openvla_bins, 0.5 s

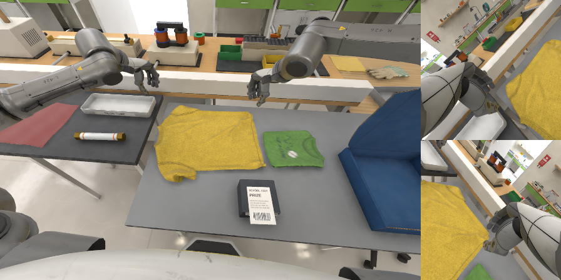R 172 -152 623, 0 61 79, -34 -75 57, 29, tips 15 30 133, 25 75 135, 6 76 135, -11 77 131. L -240 -209 665, 4 56 83, -42 76 -49, 35, tips 15 -26 134, 25 -78 135, 6 -77 135, -11 -77 131. Base. Head 6 53. Camera 618, 0 -60 -80

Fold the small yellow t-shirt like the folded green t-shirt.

129 109 181 128 143 148 82 127 122 130 128 129 129 128 128 128 128 128 128 154 119 174 122 109 105 82 128 135 130 128 126 129 128 127 129 128 128 128 128 128 128 128 128
